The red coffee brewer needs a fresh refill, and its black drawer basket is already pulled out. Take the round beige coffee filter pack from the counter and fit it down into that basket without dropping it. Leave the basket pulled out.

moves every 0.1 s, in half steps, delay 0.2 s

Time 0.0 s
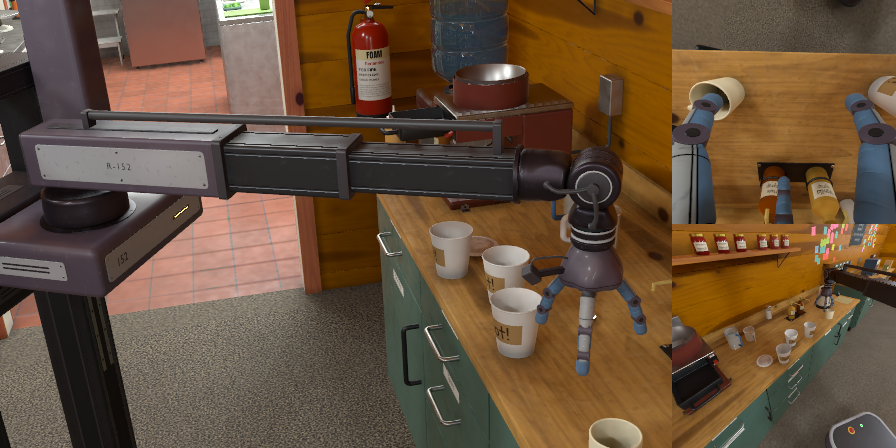C524 R580668512500600500534500594142t500418647i571541647m429541647e556606520

hold
R499500510500502500500t500506500i495497500m505497500
R497500524500504500500t500511500i491495500m509495500
R495500550500510500500t500506502i492495503m508495503
R490500575500514500500t500499499i500500499m500500499
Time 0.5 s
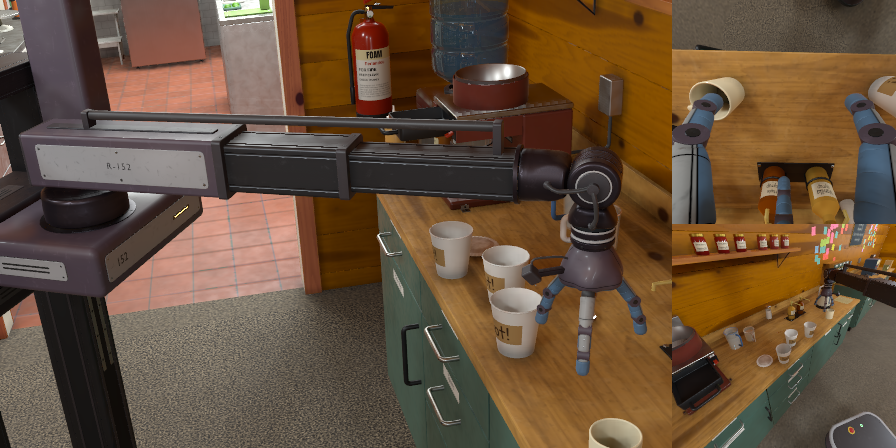C524 R580668512500600500534500594142t500419647i570540647m430540647e556606520

R488500601500520500500t500500499i498499499m502499499
R485500619500522500500i500500498m500500498
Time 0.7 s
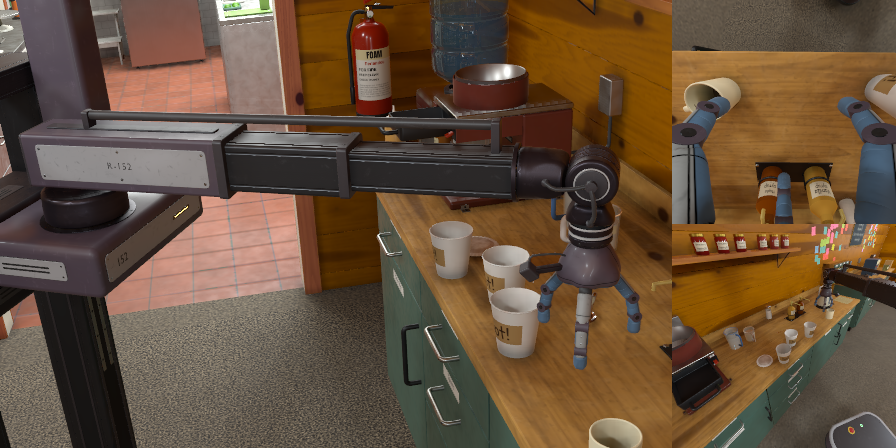C524 R580668515500600500536500593130t500427647i563537647m437537647e556606523

R484500631500526500500t500504500i498499499m502499499
R484500637500526500500t500507502i492496502m508496502
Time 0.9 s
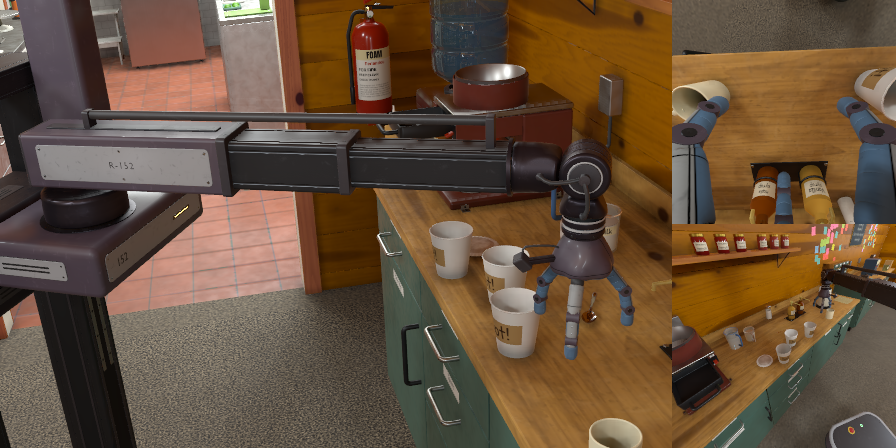C524 R579668523500600500540500592132t500425647i564537647m436537647e555606530

R484500639500526500500t500515502i481489502m520489502
R484500639500526500500t500501501i497498501m503498501
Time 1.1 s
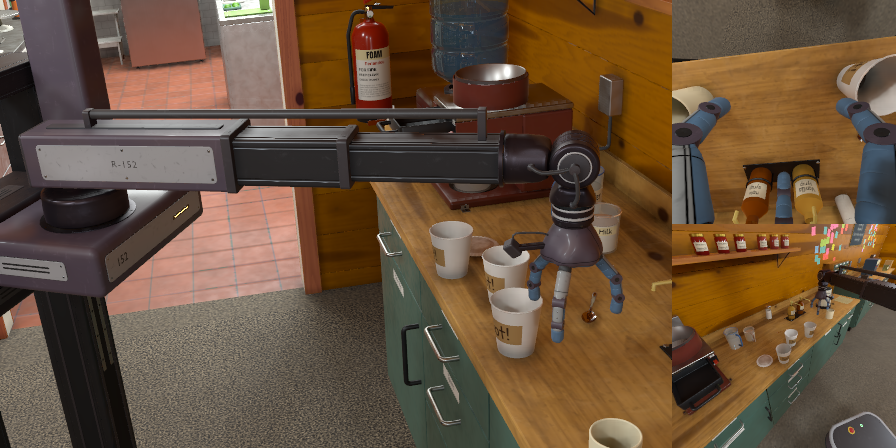C524 R578668531500600500545500589129t500427646i562536647m438536647e553606540

R482500637500526500500t500496499i506503499m494503499
R482500637502526500500t500492498i511506498
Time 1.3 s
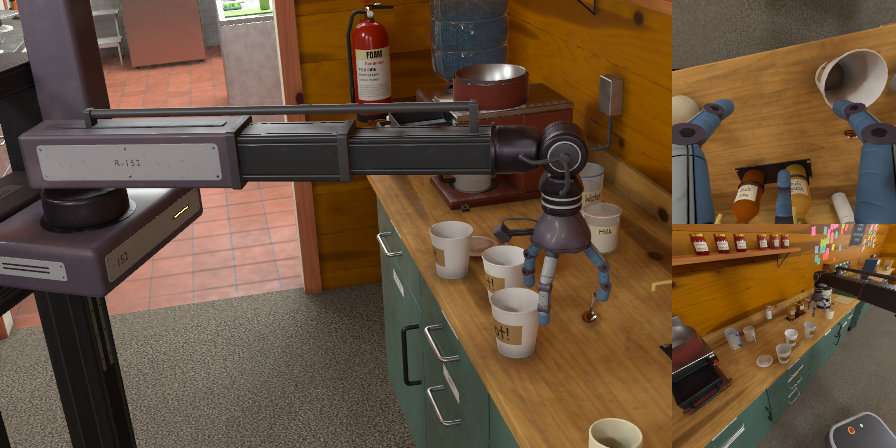C524 R576668545500600499553501585115t500433648i556532648m444532648e552606550

R482500637502526500500m493504498
R484500639502526500500
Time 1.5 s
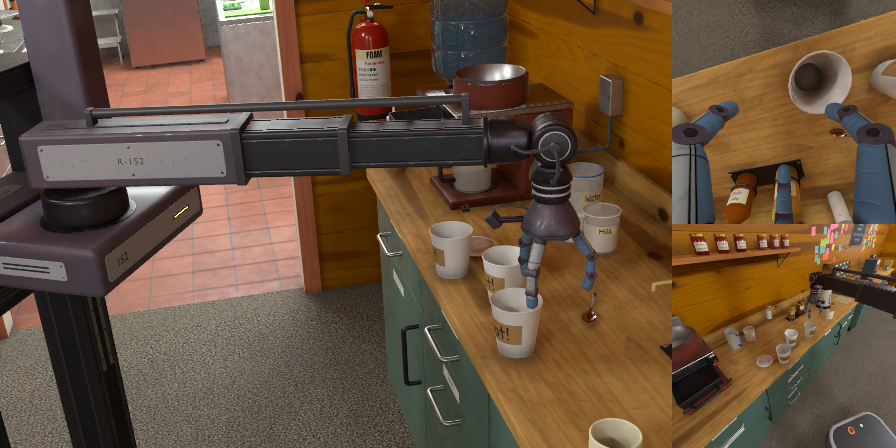C524 R576668554500600499558501581107t500435648i552530649m448530649e550606560

R484500639500526500500
R484500639500526500500
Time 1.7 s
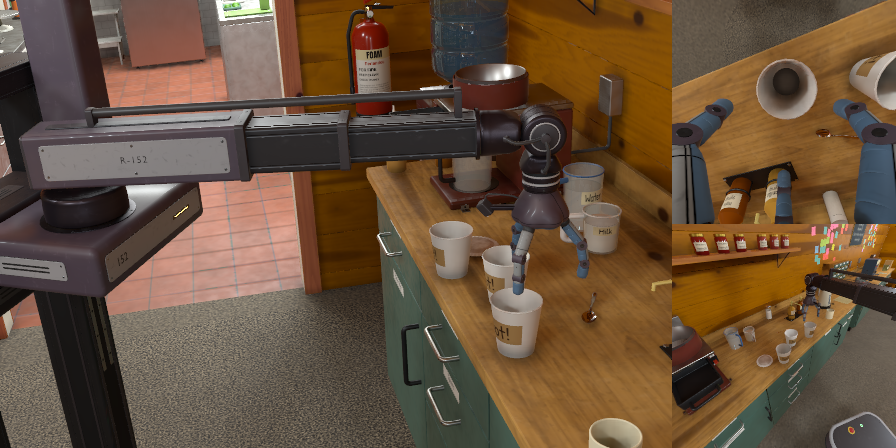C524 R574668568500600499566500575124t500429647i560535647m439535647e548606570

R484500637500526500500
R484500637502528500500
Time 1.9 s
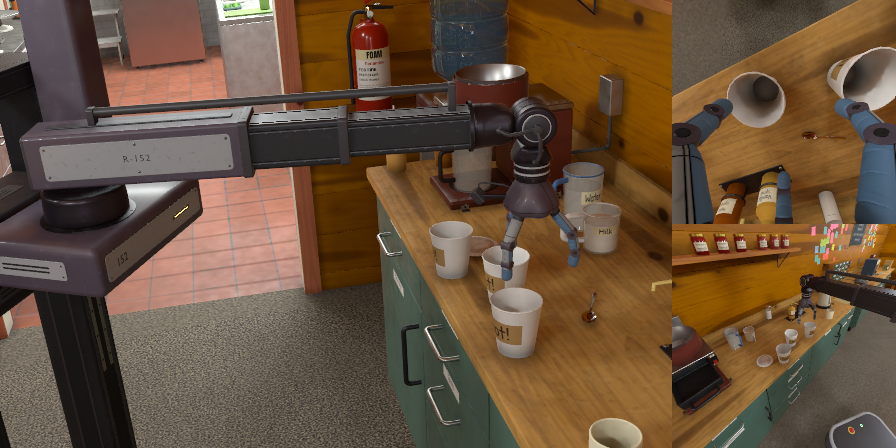C524 R573668577500600499570500571125t500429647i561535647m439535647e547606581

R482500637502528500500
R482500637502526500500
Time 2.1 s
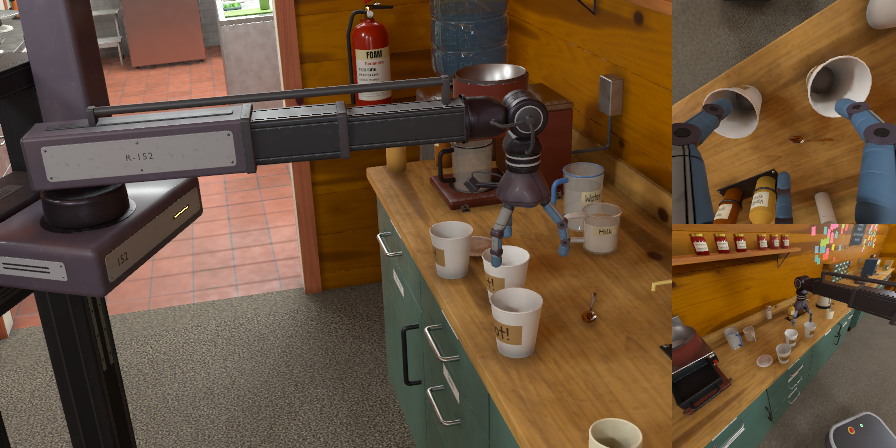C524 R572668589500600499575500566126t500429646i561535647m439535647e546606591

R482500637500526500500
R484500637500526500500
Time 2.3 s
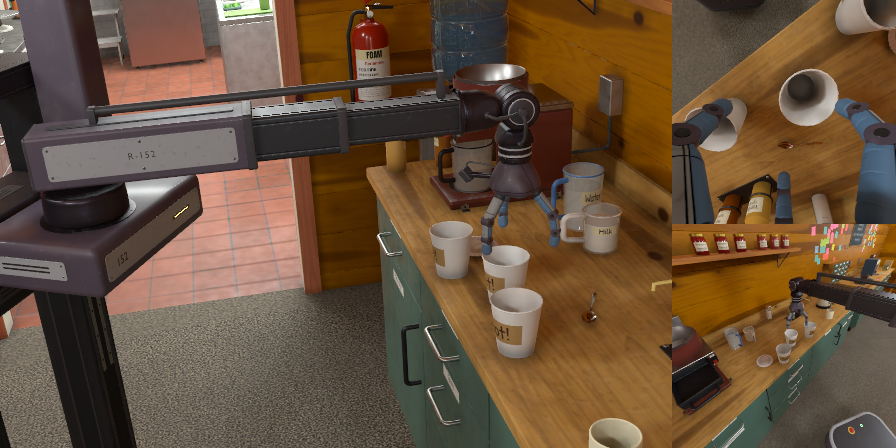C524 R570668603500600499582500558126t500429646i561535647m439535646e545606601

R484500639500526500500
R484500639502526500500
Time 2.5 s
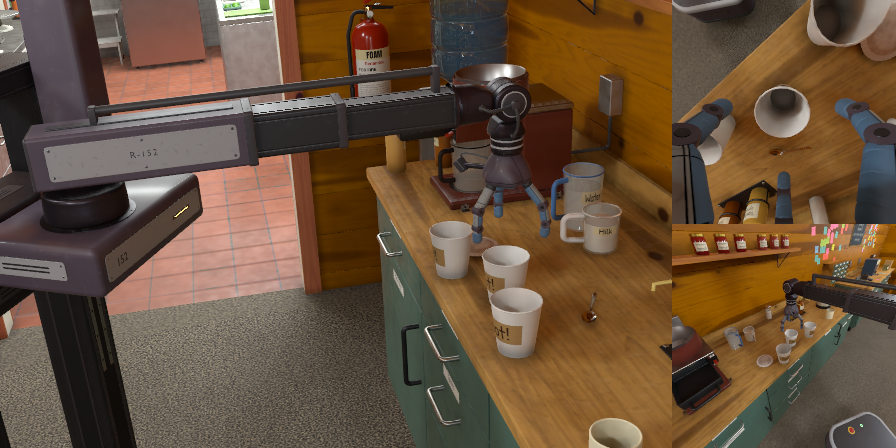C524 R568668615500600499586500552126t500429646i561535647m439535646e544606611

R484500639502526500500
R484500637502526500500
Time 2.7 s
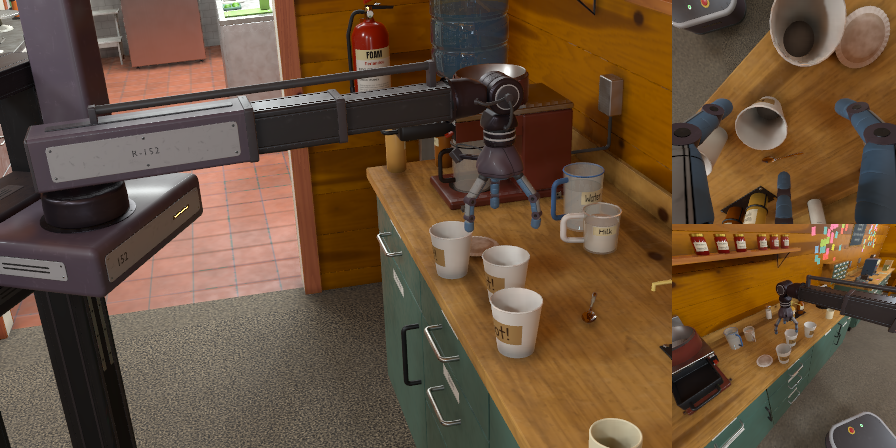C524 R568668624500600499589500546126t500429646i561535647m438535646e543606621

R484500637502526500500
R484500637500526500500
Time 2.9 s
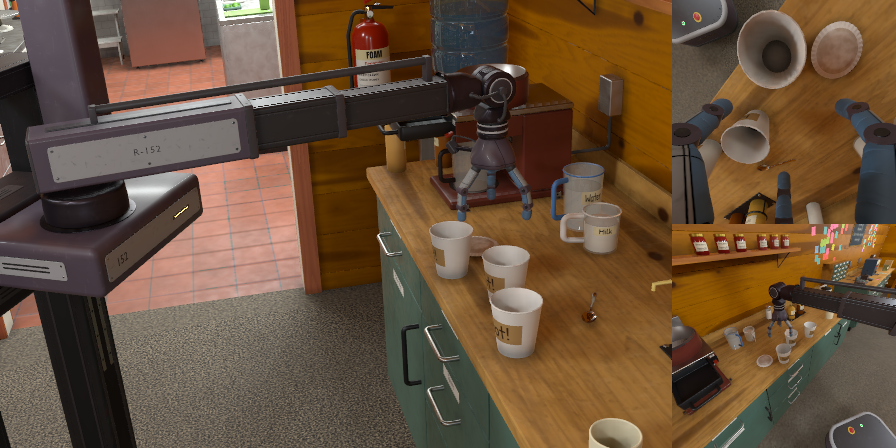C524 R566668638500600499593500538126t500429646i561535647m438535646e542606631

R483500627500524500500
R486500611500522500500
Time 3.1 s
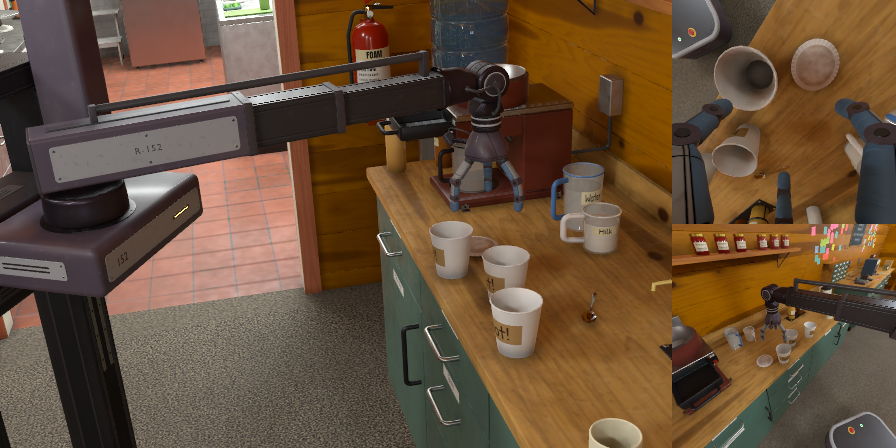C524 R565668650500600500595500531126t500429646i561535647m438535646e541606641

R489500583502516500500
R493500556502512500500
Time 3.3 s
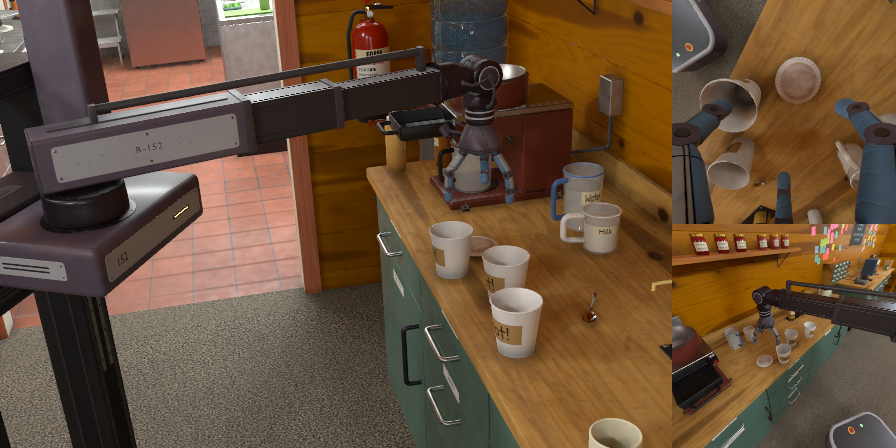C524 R563668661500600499597500524126t500429646i561535647m438535646e540606651

R496500530
hold
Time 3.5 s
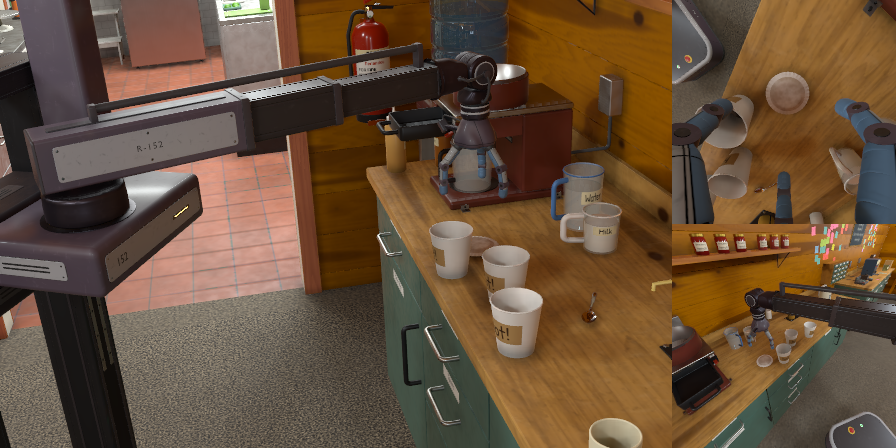C524 R562668670500600499598500518126t500429646i561535647m438535646e540606659

hold
R500500500
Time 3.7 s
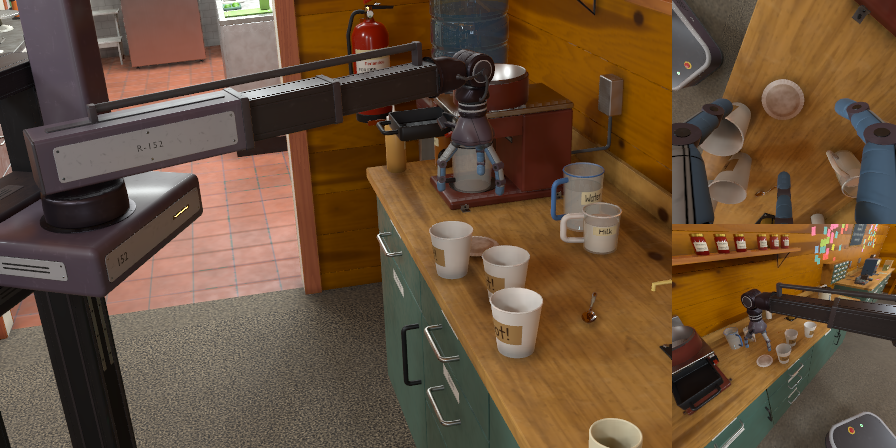C524 R562668673500600500599500515126t500429646i561535647m438535646e540606661

hold
hold
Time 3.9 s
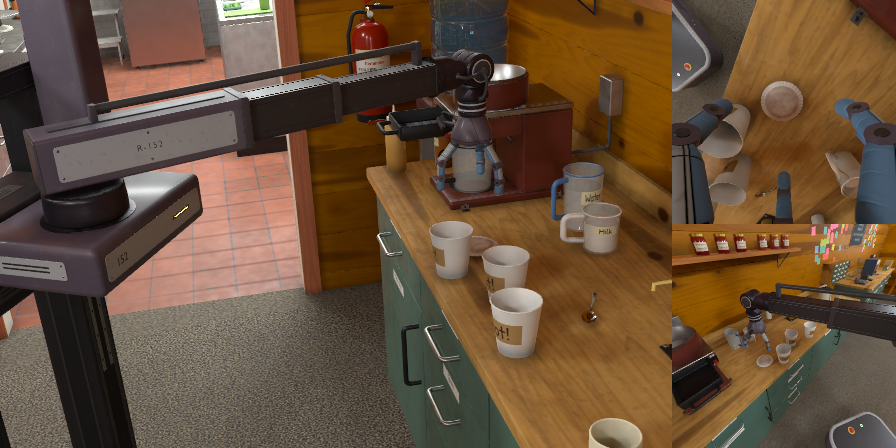C524 R562668673500600500599500515126t500429646i561535647m438535646e539606662

hold
R500510500e502510500
R500524500e502524500
R500544500e502540500
R500560500e502552500
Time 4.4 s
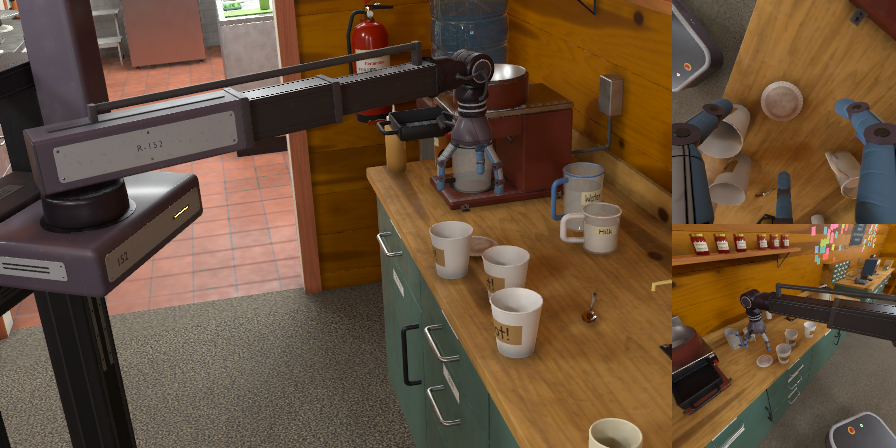C524 R562668673500600500599500515126t500429646i561535647m438535646e539606662

R500572500e502558500
R500572500e502558500
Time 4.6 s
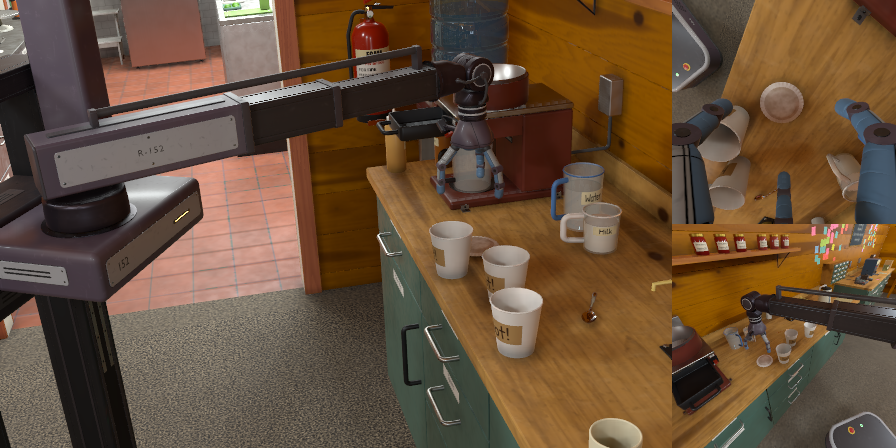C524 R562670673500600500599500515126t500429646i561535647m438535646e539609662

R500572500e502558500
R500572500e502558500
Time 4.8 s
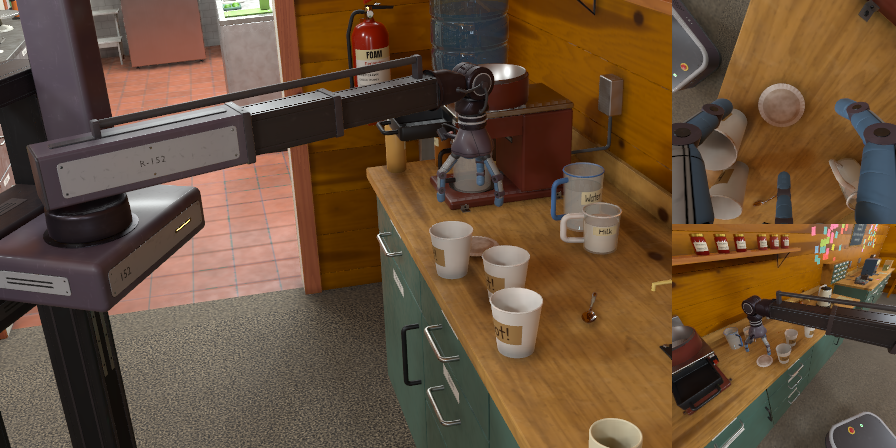C524 R562676673500600500599500515126t500429646i561535647m438535646e539614662

R500570500e502558500
R500568500e502558500
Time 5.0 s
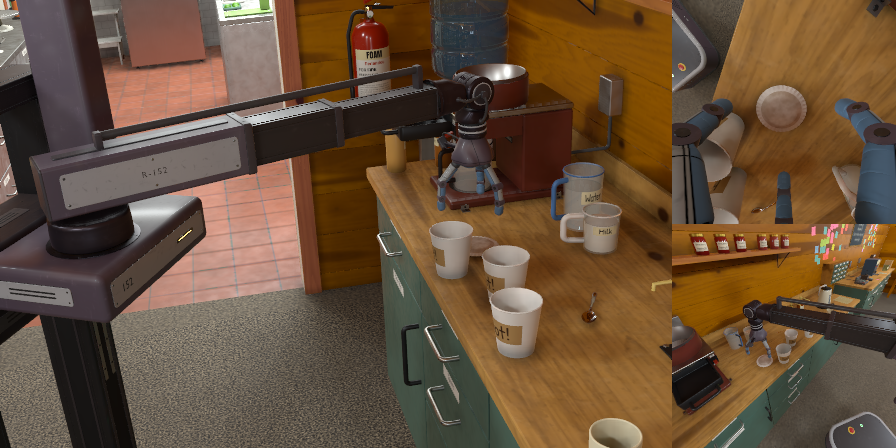C524 R562681674500600500599500515126t500429646i561535647m438535646e539619662

R500560500e502558500
R500546500e502546500
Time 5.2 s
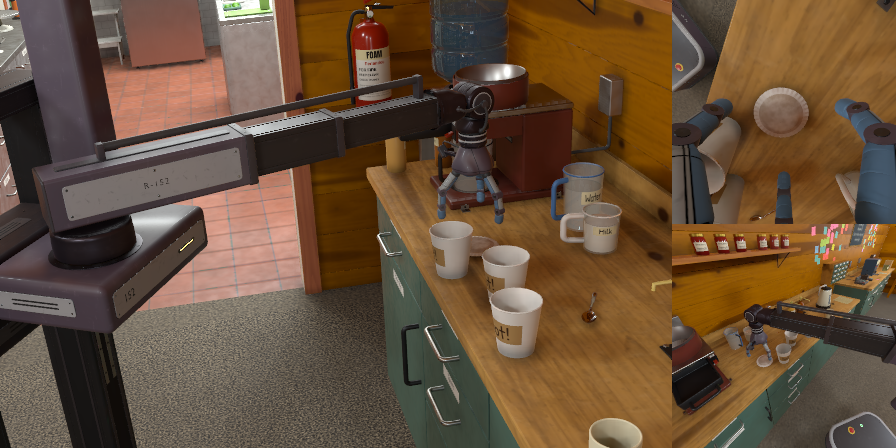C524 R562684674500600500599500515126t500429646i561535647m438535646e539624662

hold
hold
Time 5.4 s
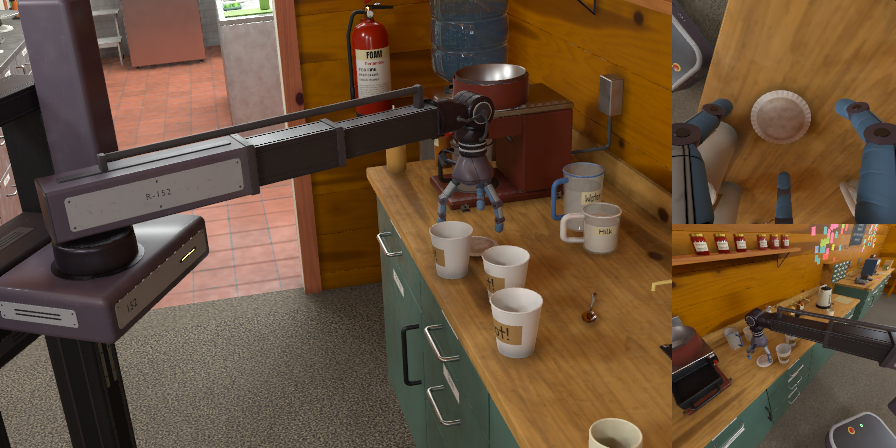C524 R562689674500600500599500515126t500429646i561535647m438535646e539629662

hold
R502498492t500504500i499499500m502499500
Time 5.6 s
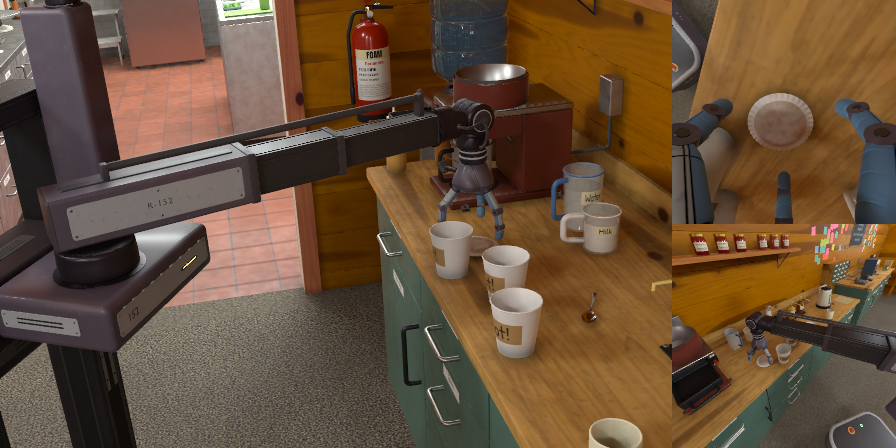C524 R562694674500600500599500515126t500429646i561535647m438535646e539632662

R503500484t500506500i496498500m505497500
R503500480
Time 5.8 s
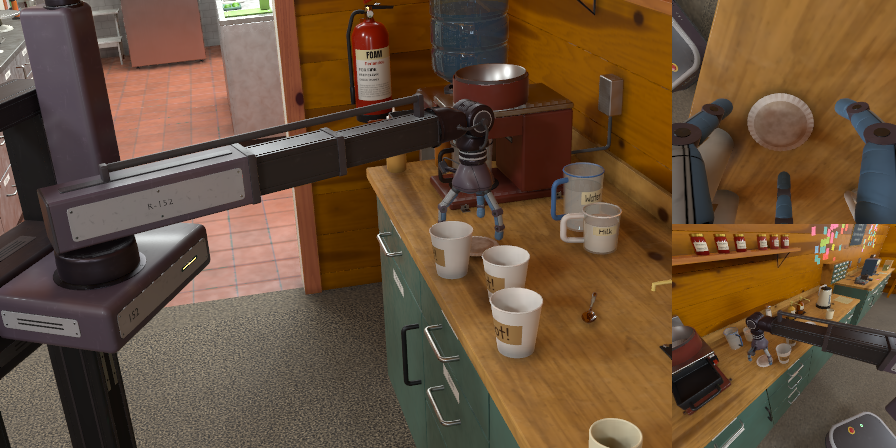C524 R562694674500600500599500515126t500429646i561535647m439535646e539633662

R503500484t500502500i499500500m501500500
R501500490t500504501i492495501m508495501
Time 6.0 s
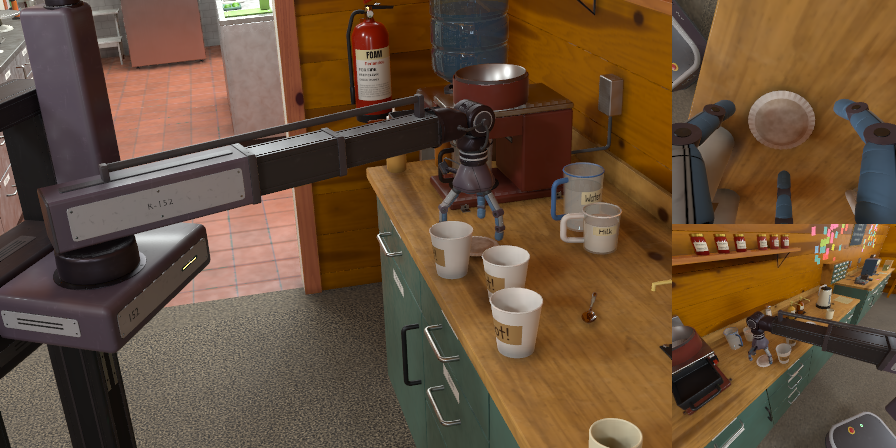C524 R562694672500600500599500515119t500433646i559534647m441534646e540632661

Rt500498500i498499500m501499500
Rt500501501i495497501m505497501
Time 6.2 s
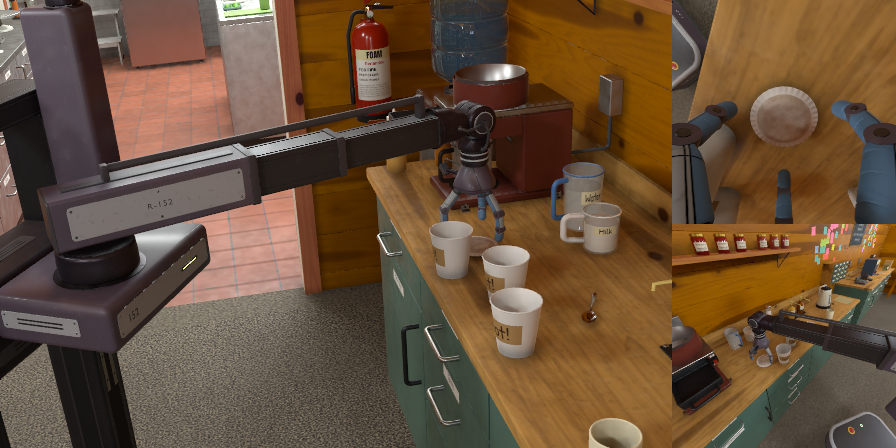C524 R562694671500600500599500515117t500434646i558534647m442533646e540632660

Rt500510500i487493500m513493500
Rt500501500i501501500m498501500
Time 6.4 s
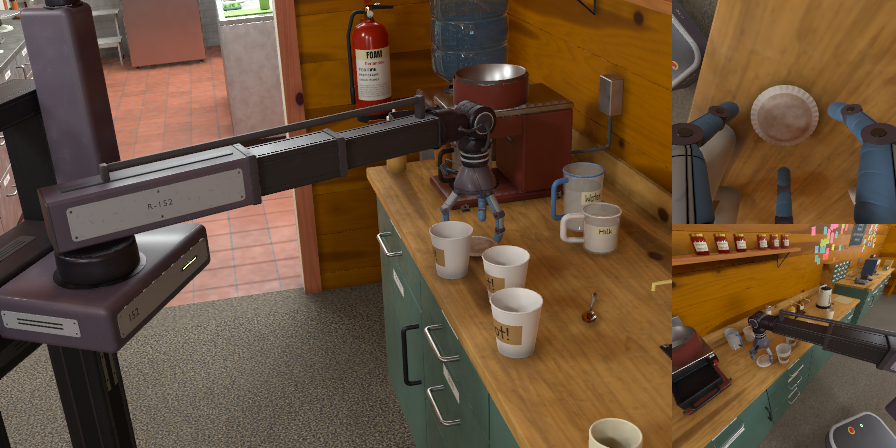C524 R562694670500600500599500515111t500435647i554531647m446531647e540632659

Ri504502499
R500504500
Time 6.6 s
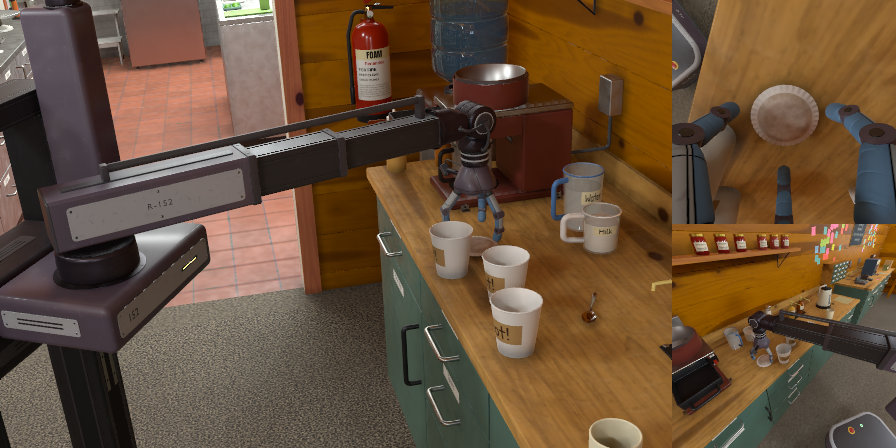C524 R562694670500600500599500515106t500437647i552530647m448530647e540632659

R500518500e502518502
R500536500e502536502
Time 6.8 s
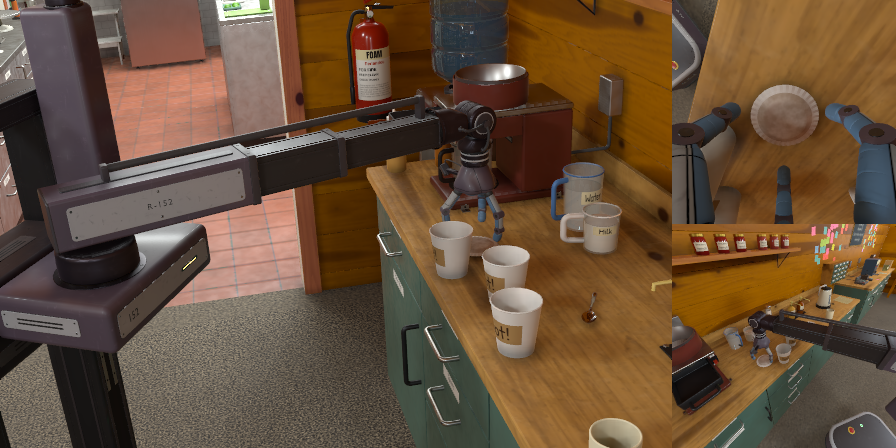C524 R562694670500600500599500515105t500438647i552530647m448530647e540632659

R500550500e502550500
R500552500e502552500
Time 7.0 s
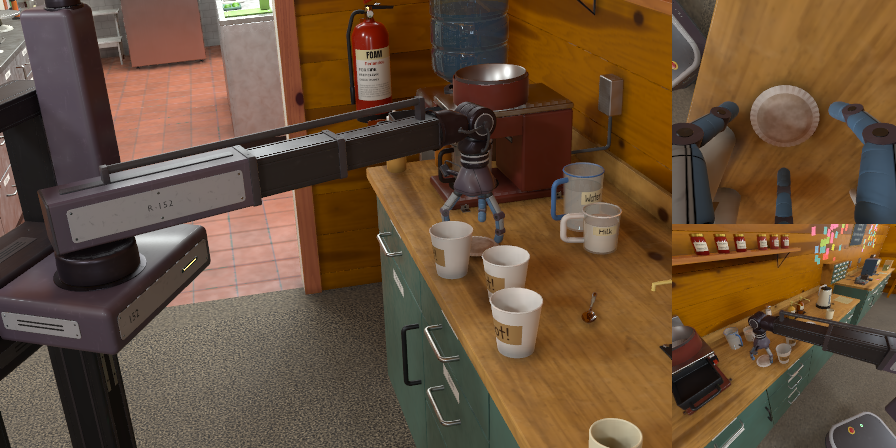C524 R562695670500600500599500515112t500436647i555532647m444532647e540633659

R500542500e502542500
hold
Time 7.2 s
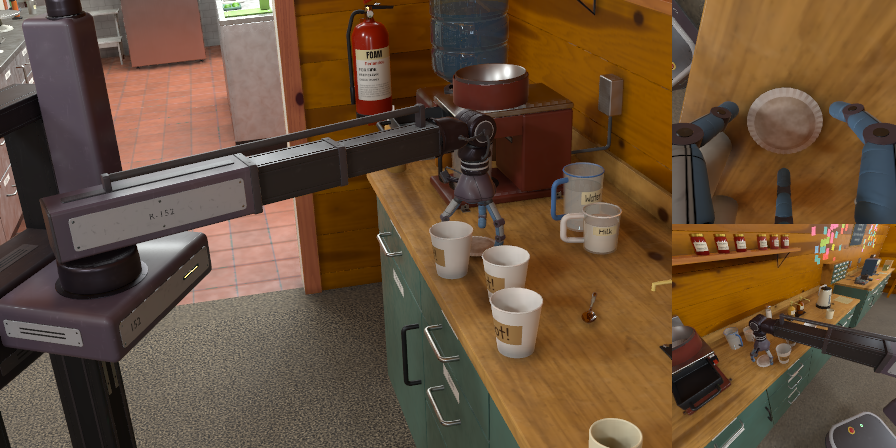C524 R562700670500600500599500515113t500436647i556532646m444532647e540637659

hold
hold
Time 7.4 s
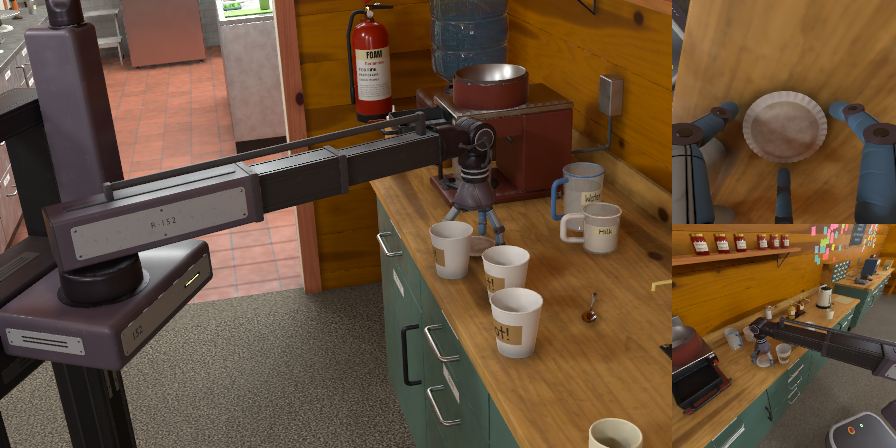C524 R562703670500600500599500515113t500436647i556532646m444532647e540641659

Rt500503500i499499500
Rt500509500i494497500m505497500
Rt500514500i489494500m510495500
Rt500510500i489494500m510495500
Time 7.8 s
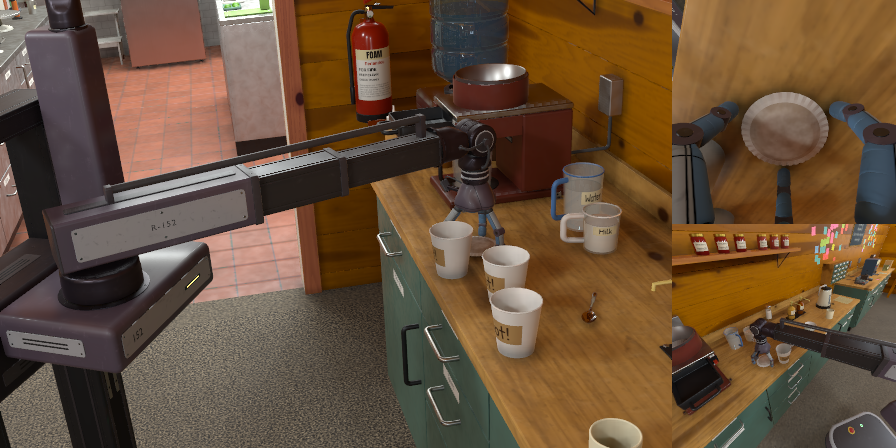C524 R562704670500600500599500515112t500436647i556532646m444532647e540642659

Ri489494500m510495500
Rt500502500i495497500m509494500
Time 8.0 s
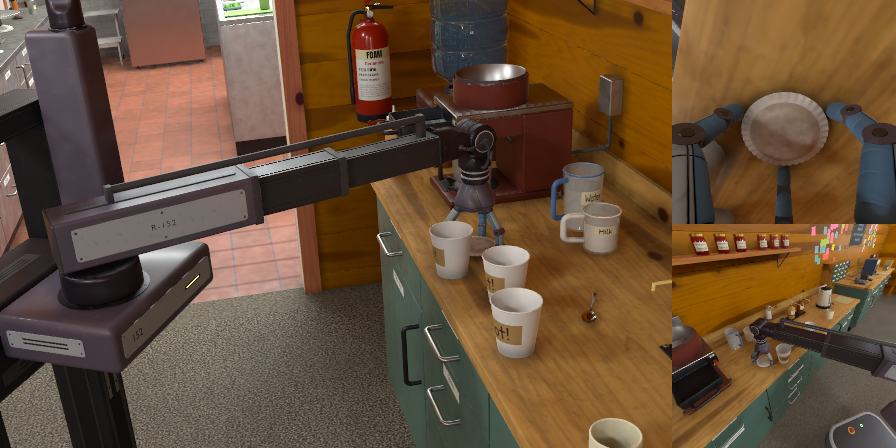C524 R562704670500600500599500515106t500441647i553530646m446531647e540642659

Rt500503500i496497500m504498500
Rt500505500i496498500m504498500
